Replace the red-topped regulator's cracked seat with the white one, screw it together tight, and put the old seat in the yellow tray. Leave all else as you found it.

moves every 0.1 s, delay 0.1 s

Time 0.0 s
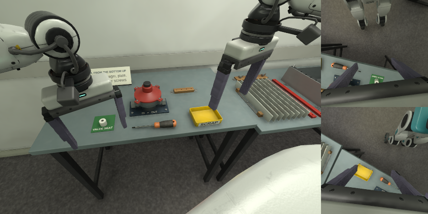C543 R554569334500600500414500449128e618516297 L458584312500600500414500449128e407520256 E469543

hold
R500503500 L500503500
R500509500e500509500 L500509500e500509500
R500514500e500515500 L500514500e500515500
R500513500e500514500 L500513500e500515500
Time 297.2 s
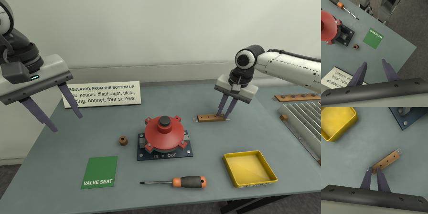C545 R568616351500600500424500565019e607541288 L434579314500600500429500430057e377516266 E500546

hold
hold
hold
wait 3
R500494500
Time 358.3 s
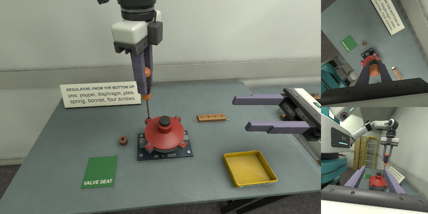C545 R548560307400500500500500600071e631567233 L490561330500600500540500592029e435481281 E500546

L499503501499558500500e490513510
L499503501499559500500
L499503501500560500500
L499503501500559500500
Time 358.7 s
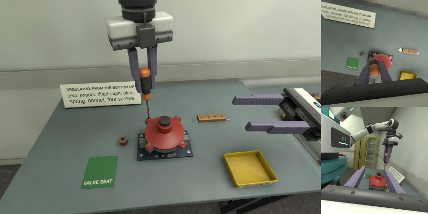C545 R548560307400500500500500600071e631567233 L490561330499600500596501529029e431486285 E500546

L499503501499559500500
L499503502499559500500e493513508
L499503501499559499500
L500503501500559500500
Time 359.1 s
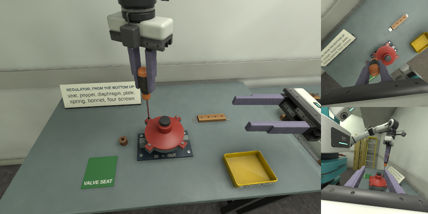C545 R548561307400500500500500600071e631567233 L490562330500600500577500436029e427493290 E500546

L500503501500560500500
L500503501499560500500e497513506
L500503501499559500500
L501503501500559500500
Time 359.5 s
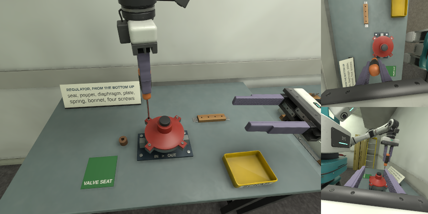C545 R548560307400500500500500600071e631567233 L491561331500600500510500401029e426497292 E500546

L500503500500559500500
L500503500500559500500e497510505
L500503500500559500500
L500503500500559500500
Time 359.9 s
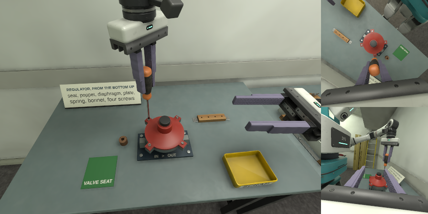C545 R548560307400500500500500600071e631567233 L491562330500600501430500429029e425502294 E500546

L500503500499559500500
L500503500499559500500e500510504
L500503500500559500500
L500502499500555500500
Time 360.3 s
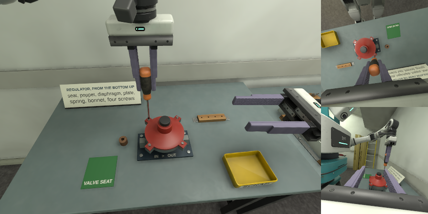C545 R548561307400500500500500600071e631567233 L491562330500600500400500508029e425506296 E500546

L500499500500535500500
L500495500500509500500
L500494501500479499500
L500497501500455500500e500490496
